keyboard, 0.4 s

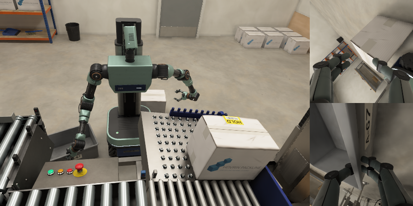R -613 1456 1089, -55 83 13, 44 42 -79, 0, tips 0 -13 145, 12 6 146, -12 1 144. L 308 1304 1806, -71 41 57, -22 64 -73, 53, tips 0 35 146, 12 -35 146, -12 -35 147. Camera 1613, 4 62 79, 100 -7 0

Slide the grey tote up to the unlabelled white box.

R> a1 r1 w62 k1 e2 j2
